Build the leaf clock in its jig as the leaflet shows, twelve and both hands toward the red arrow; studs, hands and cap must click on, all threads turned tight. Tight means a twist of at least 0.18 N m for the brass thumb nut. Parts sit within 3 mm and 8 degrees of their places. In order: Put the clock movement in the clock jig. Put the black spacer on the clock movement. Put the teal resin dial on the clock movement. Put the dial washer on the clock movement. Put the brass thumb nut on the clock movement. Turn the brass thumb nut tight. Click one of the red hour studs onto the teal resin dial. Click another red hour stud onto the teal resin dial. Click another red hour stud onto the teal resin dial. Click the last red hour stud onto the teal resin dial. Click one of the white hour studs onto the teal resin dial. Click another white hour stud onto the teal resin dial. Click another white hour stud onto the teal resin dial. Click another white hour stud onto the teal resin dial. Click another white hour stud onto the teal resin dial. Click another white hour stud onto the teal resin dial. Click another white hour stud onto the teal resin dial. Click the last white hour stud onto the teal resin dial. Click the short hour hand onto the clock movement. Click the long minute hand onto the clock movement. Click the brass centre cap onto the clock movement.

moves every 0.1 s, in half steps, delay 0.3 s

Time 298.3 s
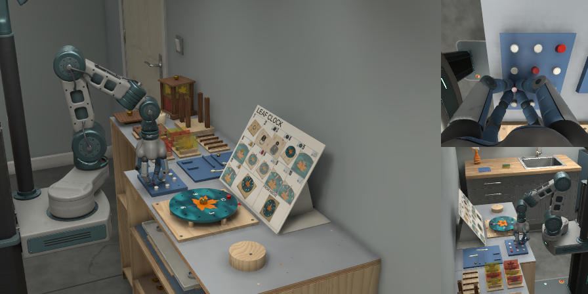C522 R440714699500600500594500465012t500485658i515500658m500515658r484500657e382608686

Rt500505496i492500495m500492495r508500495
R500498500
R500480500r507500497e487500506
R503458497t500504498e474500507
R508442490e473500505
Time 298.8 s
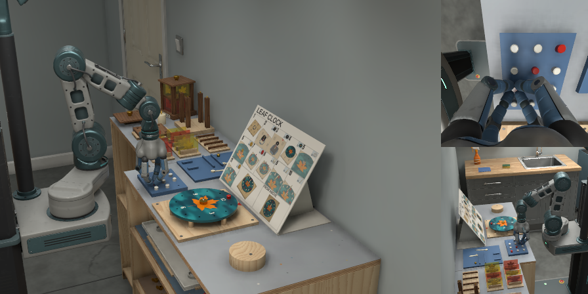C522 R440714699500600500594500465009t500486657i514500657m500514657r486500657e382608686

R516436480e482502504
R527446467
R536462456
R546478445
R554490435
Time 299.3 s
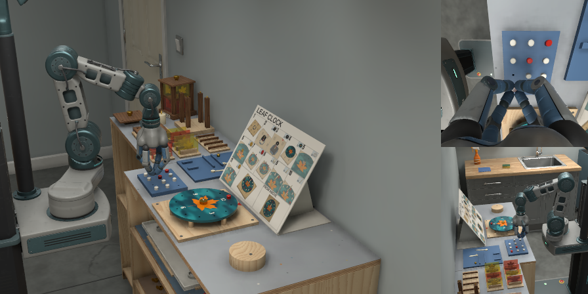C522 R443701696501600500594500465009t500486657i514500657m500514657r486500657e376608687

R560496424
R565500417
R568500414
R568500414
R565500415
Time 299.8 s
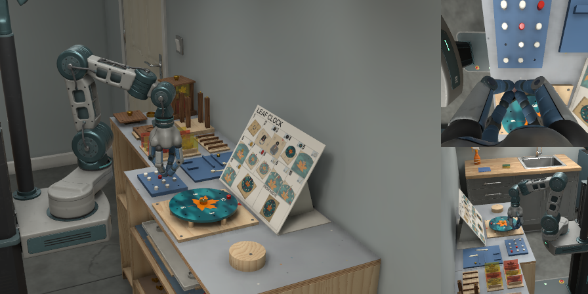C522 R456697679500600500594500465009t500486657i514500657m500514657r486500657e387608688

R565500415
R567500416
R567500416
R567502416
R565504417
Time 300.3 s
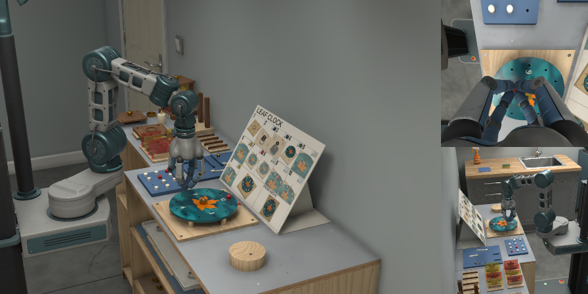C522 R474697656500600500594500465009t500486657i514500657m500514657r486500657e409607681

R557512425
R549522437
R532530461
R515532482
R504520495
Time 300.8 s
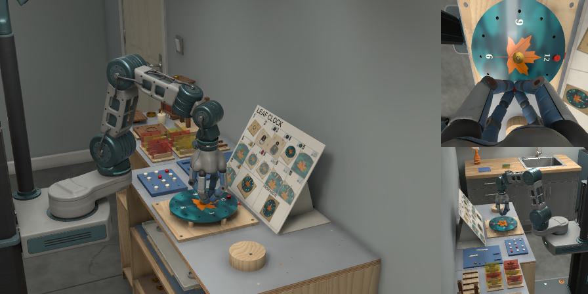C522 R491699635500600500594501465009t500486657i514500657m500514657r486500657e429610668

hold
hold
hold
R499510502
R498516499
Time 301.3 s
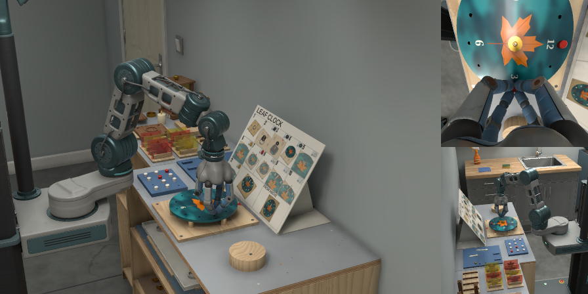C522 R495704631500600500594500465009t500486657i514500657m500514657r486500657e436612663

R498512499
R500504500
hold
hold
Rt500502499i496500498m500496498r504500498
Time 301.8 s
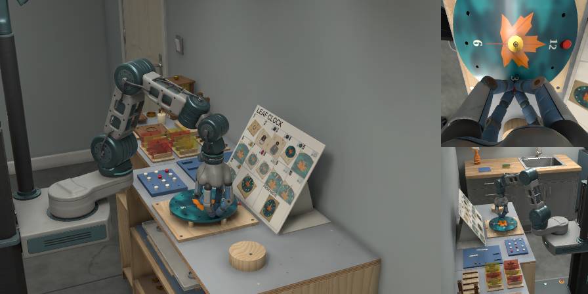C522 R495706631500600500594500465009t500486657i514500657m500514657r486500657e436612663

Rt500501500i499500500m500501500r500500499
Rt500498500i502500500m500502500r498500500
Rt500497500i503500500m500503500r497500500
hold
Rt500499500m500501500
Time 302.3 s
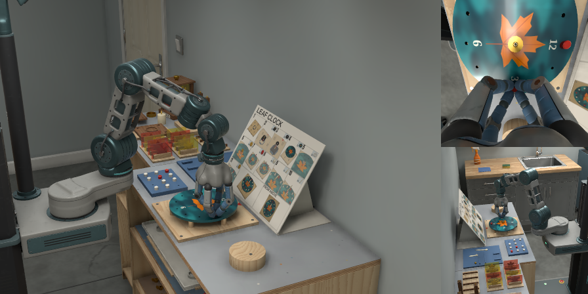C522 R495706631500600500594500465011t500485657i514500658m500515658r485500657e436612663

R500498500i501500500m500501500
R500494500t500499500i501500500
R500494500
R500496500
hold
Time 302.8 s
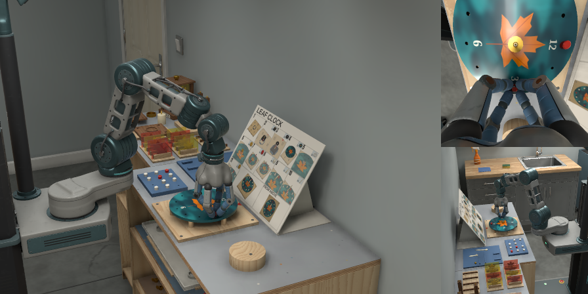C522 R495706631500600500594500465015t500483657i517500658m500517657r482500657e436612663

R500498500t500504500i495500500m500495500r505500500
hold
Rt500504500i495500500m500495500r505500500
Rt500504500i495500500m500495500r505500500
Rt500504500i495500500m500495500r505500500
Rt500504500i494500500m500494500r505500500
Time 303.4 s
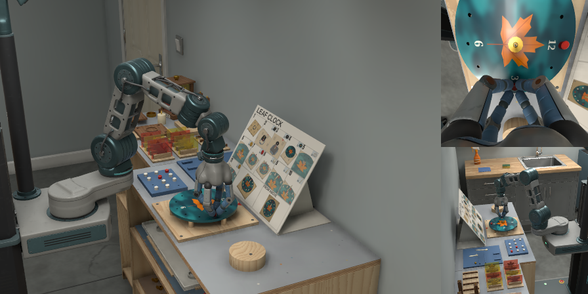C522 R494705631500600500594500465011t500485657i515500658m500515658r485500657e436612663

Rt500505500i494500499m500493499r506500499
Rt500506500m500498499r502500499
R500504500t500503499i495500498m500495498r504500498
R500512500t500505497i491500495m500490495r509500496
R500516500t500506495i488500493m500488493r512500494
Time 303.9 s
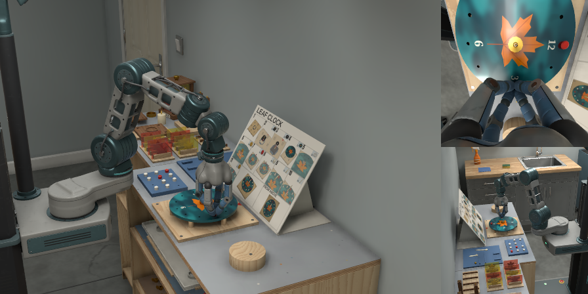C522 R495705631500600500594500465004t500488659i511500659m500511660r489500659e436612663

R500520500m500488494
R500522500i489500494r510500495
Rt500506497
R500514500t500503499i494500498m500494498r505500498
R497504501t500501500i500500501m500501500r501500500
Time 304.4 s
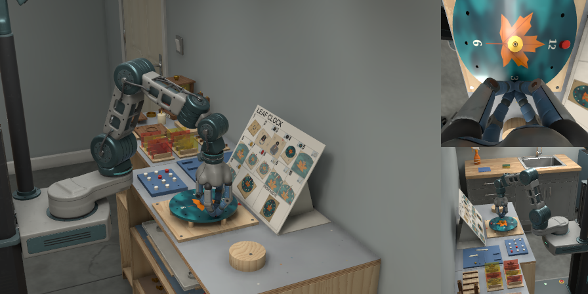C522 R495706631501600500594499465003t500489657i511500658m500511659r490500658e436612663

R497502501t500498500i502500500m500503500r498500500
R500508500t500496500i504500500m500505500r496500500
R500510500t500494499i508500499m500508499r492500499
Ri508500499r492500499
Ri507500499m500505499r493500499
Rt500499500i502500499m500501499r498500499
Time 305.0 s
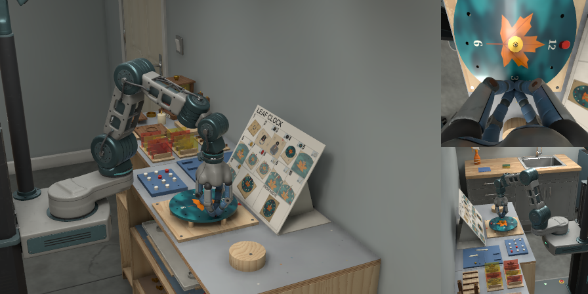C522 R495706631501600500594499465007t500487658i512500659m500513659r488500659e436612663

Rt500504501i494500500m500494500r505500500
R500502500t500504500i495500500m500495500r505500500
Rt500505500i495500500m500495500
Rt500504500i494500500m500497500r505500500
Rt500501500m500499500r505500500
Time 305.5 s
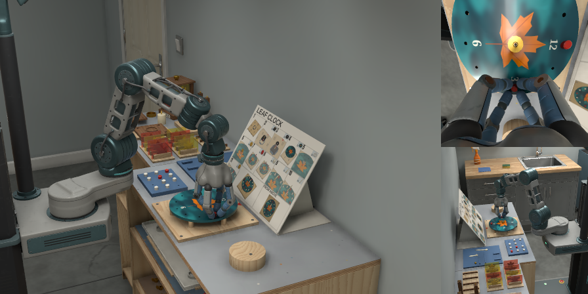C522 R495707631500600500594500465017t500483657i519500658m500518658r481500657e436612663

Rt500502498i497500498m500496498r503500498
Rt500505496i493500495m500491495r507500495
Rt500509495i488500492m500487493r511500493
R500500500i487500493m500487493r512500494
R500496500
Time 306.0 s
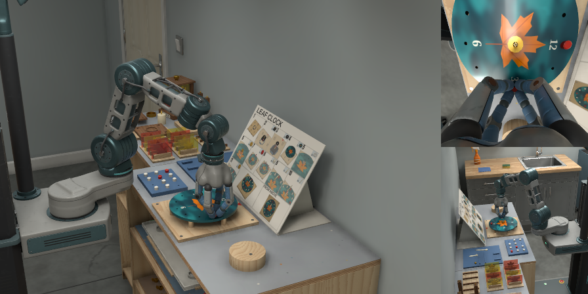C522 R495707631500600500594500465010t500486658i514500659m500515658r485500658e436612663

R500494500
R500492500r511500494
R500488500
R500486500
R501486498
R499490497t500504498i493500496m500492496r506500497
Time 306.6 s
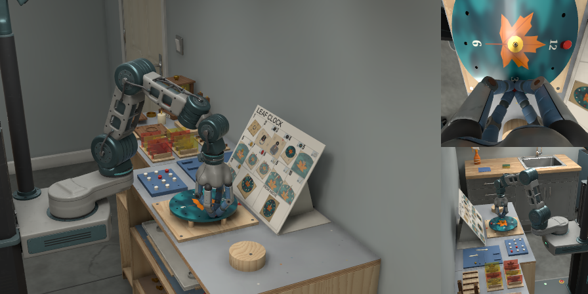C522 R495706631500600500594500465008t500487657i513500657m500514657r486500657e436612663

Rt500503499i495500497m500494497r504500498
Rt500504498i494500496m500493496r506500497
Rt500502501i498500501m500498501r501500501
hold
Rt500503501m500497501r502500501
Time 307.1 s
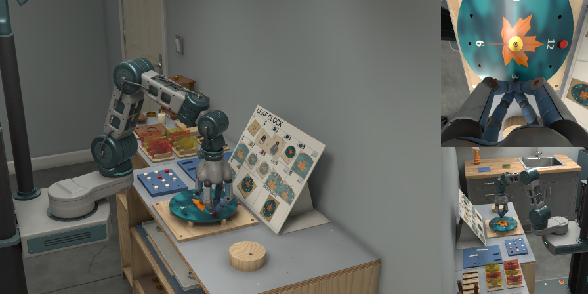C522 R494704631500600500594500465003t500489656i511500656m500511656r489500656e435612663

R499498502t500494500i506500500m500506500r494500500
R497486508t500491499i508500499m500508499r492500500
R489474519t500492499
R473474543
R458482568i502500500
R450490584
R448496589
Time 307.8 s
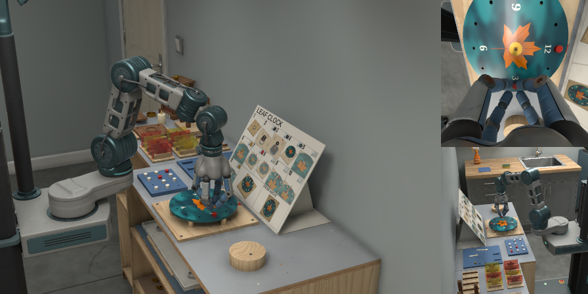C522 R493700634500600500594500465019t500481657i519500657m500519657r481500657e433611665

R446500589
R446500589
R445500591
R445500591
R445500591
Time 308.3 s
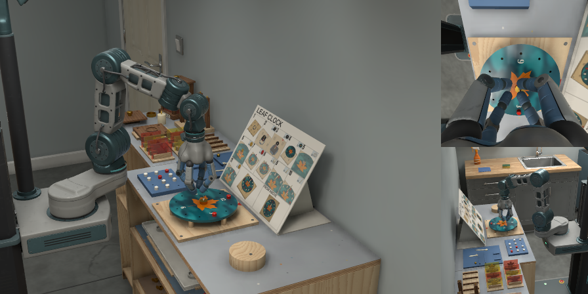C522 R479699657501600500594499465021t500480657i520500657m500520657r480500658e416608677

R446500589
R446500589
R447498591
R447498591
R446502589e458500510
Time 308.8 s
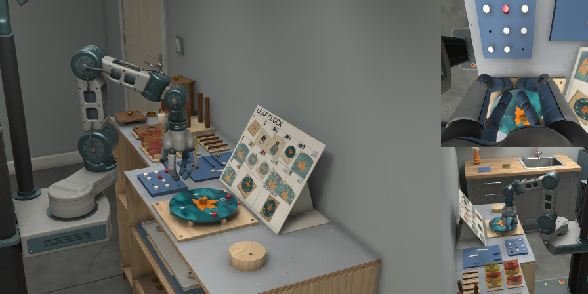C522 R464699681501600500594499465021t500480657i520500657m500520657r480500658e398607685

R451508582
R456514573
R466526558
R474538542
R485542524
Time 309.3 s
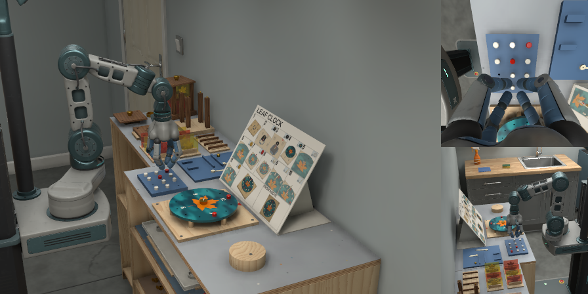C522 R450699704501600499594499465021t500480657i520500657m500520657r480500658e385607688

R495540509
R499524502
hold
hold
hold
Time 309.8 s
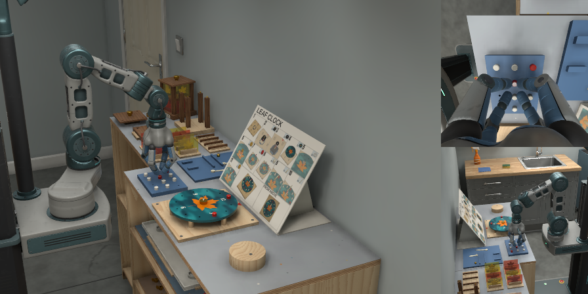C522 R445709712500600500594500465021t500480657i520500657m500520657r480500658e387607689

hold
hold
R501510498
R501520498
R502522501
R500520500
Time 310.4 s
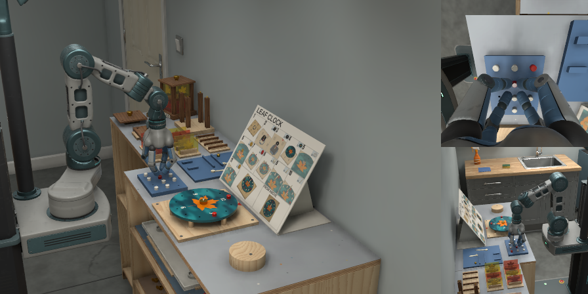C522 R445709712500600500594500465021t500480657i520500657m500520657r480500658e387607689

R500512500
hold
Rt500504500i496500500m500496500r505500500
hold
Rt500505500i496500500m500495500
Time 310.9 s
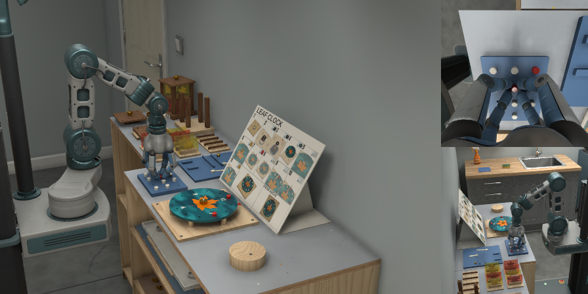C522 R445714712500600500594500465021t500480657i520500657m500520657r480500657e390607690

Rt500505500i496500500m500495500r505500500
Rt500505500i496500500m500495500r505500500
Rt500499500i495500500m500501500r505500500
Rt500502498i497500498m500496498r504500498
Rt500505496i493500495m500491495r508500495
R500500500t500506497i493500495r507500495
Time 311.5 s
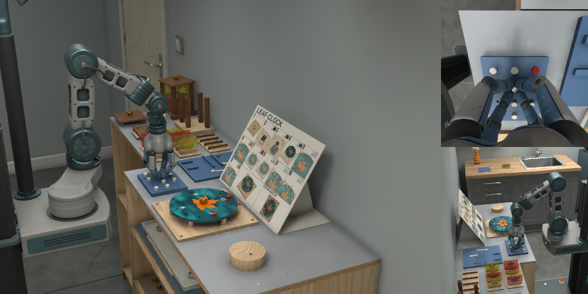C522 R445714712500600500594500465010t500486658i515500658m500515658r485500658e390607690

R501480498m500492496
R502460494t500504499
R505450481
R511450466
R516462444
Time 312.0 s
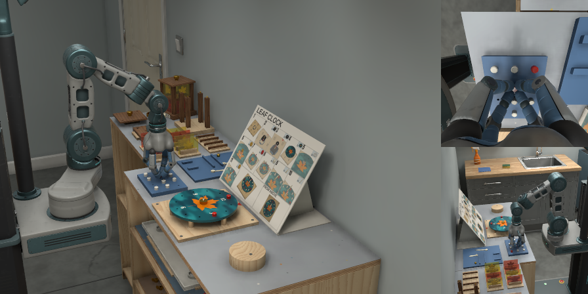C522 R445711712500600500594500465009t500487657i514500657m500514657r486500657e389607690

R523476427
R526488412
R528496402
R530500396
R533500395
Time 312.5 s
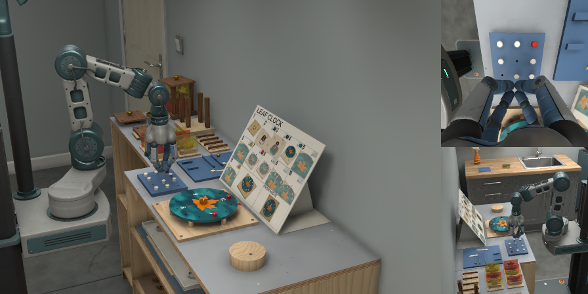C522 R449701698501600501594500465009t500487657i514500657m500514657r486500657e383607687

R531502394
R530500396
R530500396
R530500396
R530502402
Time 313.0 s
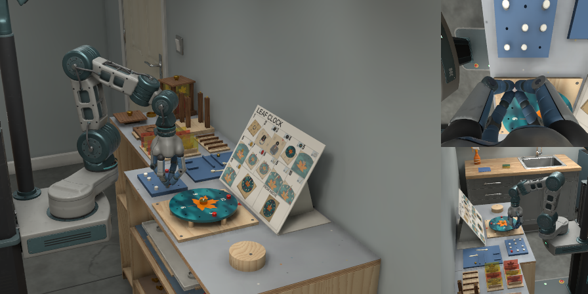C522 R457701670500600501594500465009t500487657i514500657m500514657r486500657e392608687

R526506414
R518512440
R510516467
R502512488
hold
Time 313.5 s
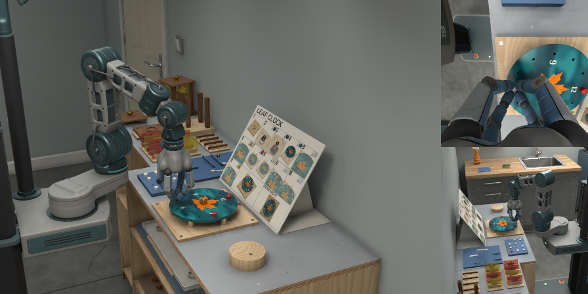C522 R465702645500600501594500465009t500487657i514500657m500514657r486500657e408607680

hold
hold
R502510501
R502516501
R500512500
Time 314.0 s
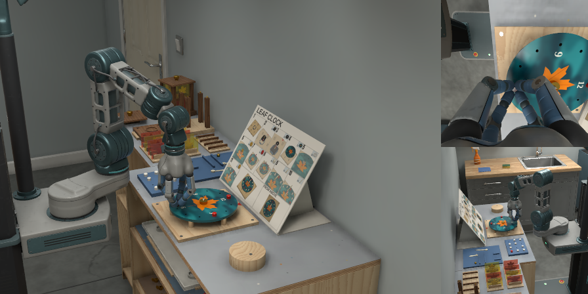C522 R466704642500600500594500465009t500487657i514500657m500514657r486500657e411607678

hold
Ri495500498
hold
Ri496500499m500494497r505500498
Rt500501499i499500499m500498499r502500499
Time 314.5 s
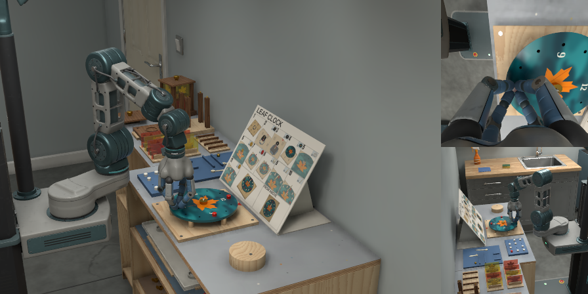C522 R466706642500600500594500465009t500487657i514500656m500514657r486500657e412607677

Rt500499500i501500500m500501500r499500500
Rt500497500i503500500m500503500r497500500
hold
hold
Rt500498500
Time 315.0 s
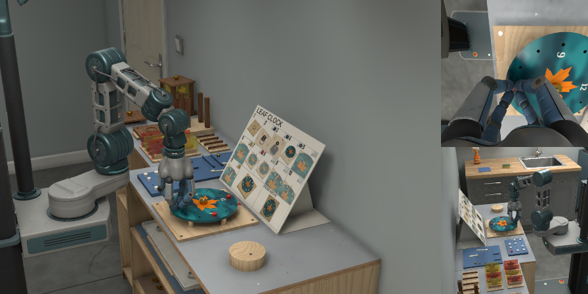C522 R466706642500600500594500465011t500485657i515500657m500515657r485500657e412607677

R500498500m500501500r499500500
R500494500
R500494500i501500500
R500496500
hold
hold
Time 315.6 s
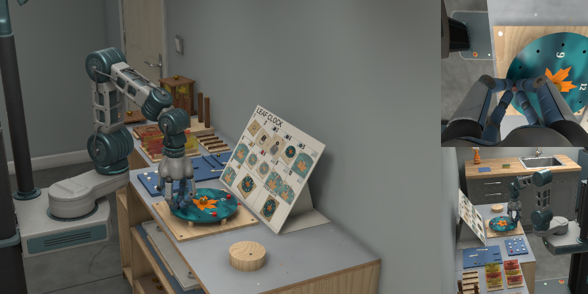C522 R466706642500600500594500465016t500482657i517500657m500518657r483500657e412607678

Rt500504500i496500500m500495500r504500500
hold
Rt500505500r504500500
Rt500505500i496500500m500495500r504500500
Rt500505500i496500500m500495500r504500500
Rt500505500m500495500r504500500
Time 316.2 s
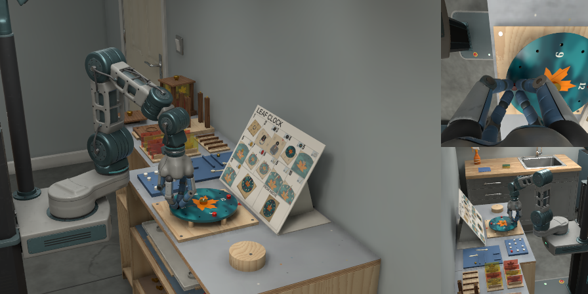C522 R466705642500600500594500465011t500485657i515500657m500515657r485500657e412607678

Rt500506500i495500500m500494500r505500500
Rt500501499i495500500m500499499r506500499
Ri494500500r507500499
Rt500505498i496500498m500494497r505500498
Rt500509497i492500495m500489495r509500495
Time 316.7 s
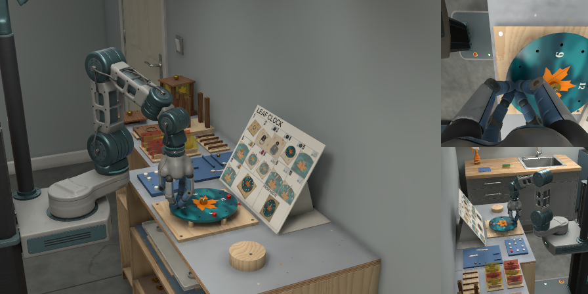C522 R466705642500600500594500465003t500489659i513500658m500511659r488500658e412607678

Rt500510496i491500494m500487495r510500494
R500502500
R500508500
R500514500
R500518500m500489494
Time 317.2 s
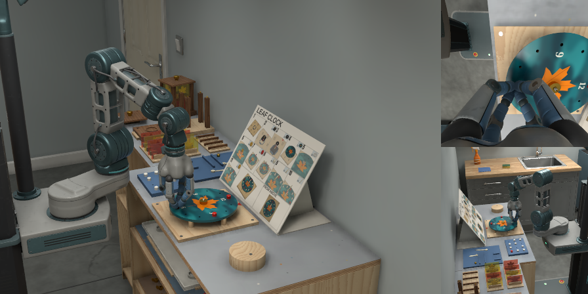C522 R466705642500600500594500465002t500490659i511500658m500511659r489500659e412607678

R500522500
hold
Rt500506497i493500496m500492496r507500496
R500510500t500502499i498500499m500497499r503500499
R499502502t500499500i501500500m500501500r499500500
R500506500t500497500i503500500m500503500r497500500
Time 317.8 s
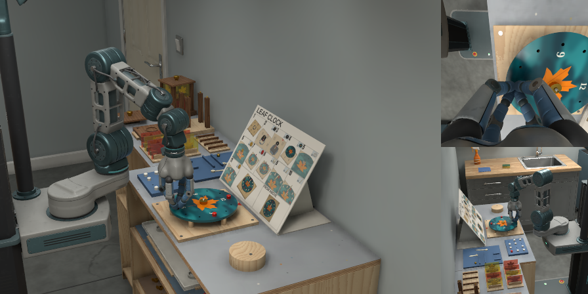C522 R466706642501600500594499465001t500490658i511500658m500510658r489500658e412607677

R500510500t500495500i505500500m500505500r495500500
R500510500t500492499i505500499m500508499r494500499
Rt500492499m500509499r494500499
Rt500495499r497500499
Rt500499500m500502500r499500500
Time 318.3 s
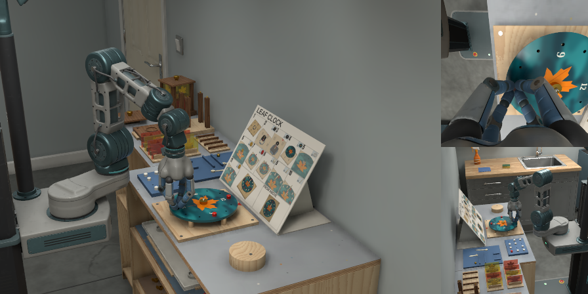C522 R466706642500600500594500465007t500486658i515500658m500512658r485500658e412607677

Rt500504500i495500500m500496500r505500500
Ri495500500m500496500
Rt500505500m500496500r505500500
Rt500505500i499500500m500496500
Rt500505500m500496500r500500499
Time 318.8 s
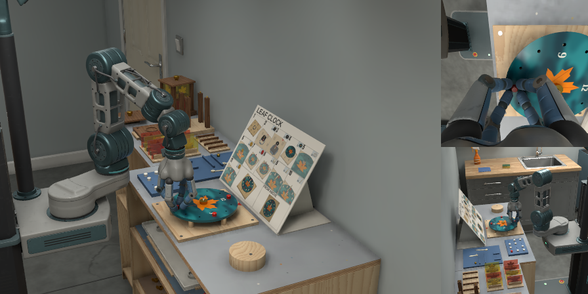C522 R466707642500600500594500465017t500482657i516500657m500518657r483500658e413607677

Rt500500499i500500499m500495500r500500499
Rt500503498i494500497m500497498r506500497
Rt500505496i490500495m500493495r511500495
Rt500509495i486500493m500489493r515500493
Rt500508496i487500494r513500494
hold
R502498501
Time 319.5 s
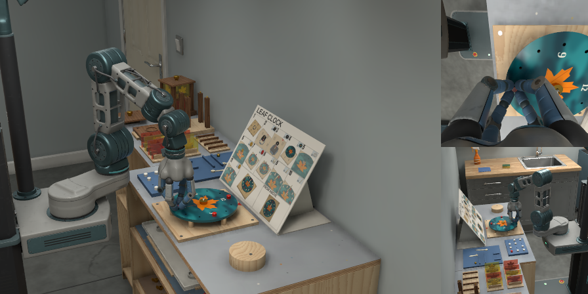C522 R466707642500600500594500465008t500487657i514500657m500514657r487500657e413607677

R500496500
R500492500t500504499i493500497m500495498r508500497
R500490500
R500490500t500502499i494500497r506500497
R500488500t500503498i493500496m500495498r508500496
Rt500503501i496500501m500499502r504500500
Rt500502502i497500501
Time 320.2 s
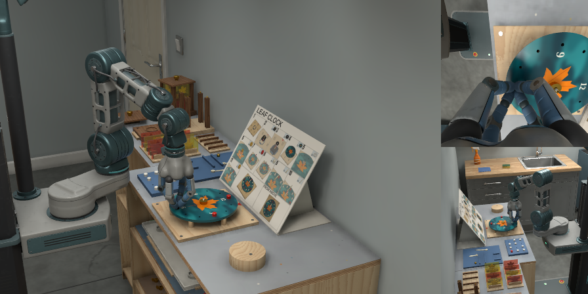C522 R466705642500600500594500465003t500489656i511500657m500511655r489500657e412607678

Rt500503501i496500500m500498501r505500500
Rt500505500i494500499m500495500r506500499
R499498502t500496499i503500499m500503500r497500499
R498492512t500491499i508500498m500508499r492500498
R496488528
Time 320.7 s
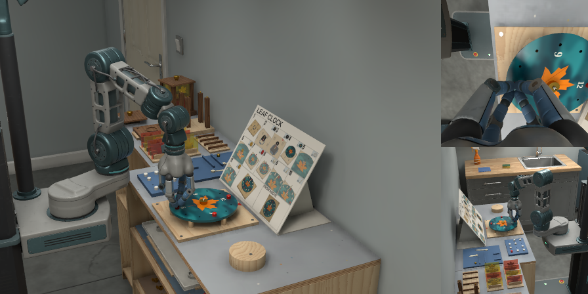C522 R466704642500600500594500465004t500489659i512500659m500512658r488500659e411607678

R489490558r494500499
R483494586m500503500
R482498602
R479502608
R481502608
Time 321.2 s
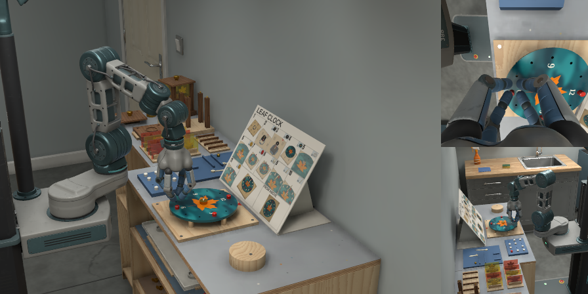C522 R464702651500600500594500465019t500481658i519500657m500519657r481500658e407607681

R481500610
R481500610e472498513
R479502608
R479502609
R481502608
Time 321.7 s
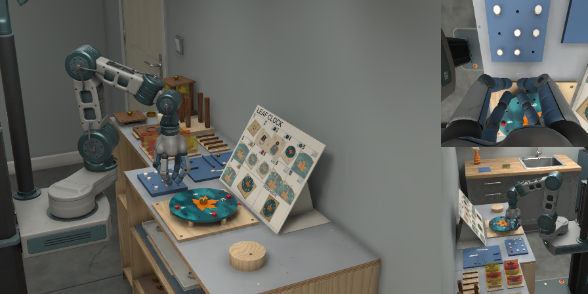C522 R459702680500600499594500465020t500480658i520500657m500519657r480500658e393608686

R481502608
R479504608
R483512598502500501500
R487520582
R491530554
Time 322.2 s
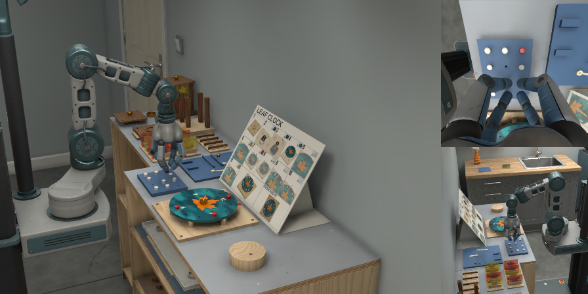C522 R453703710500600499594500465020t500480658i520500657m500520657r480500658e390607689

R495534526
R500522506
hold
R501500498
hold
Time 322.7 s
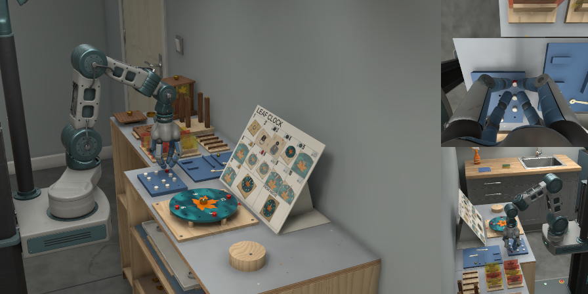C522 R450709725500600499594500465020t500480658i520500657m500520657r480500658e395608694

R500502500
R500510500
R501518498
R501520498
R500518500
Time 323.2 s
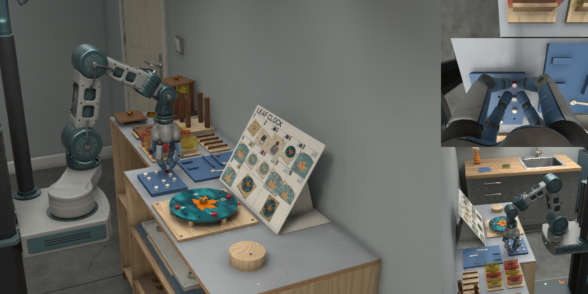C522 R450710725500600500594500465020t500480658i520500657m500520657r480500658e396608695

R500512500
hold
hold
Rt500505500i496500500m500495500r505500500
hold
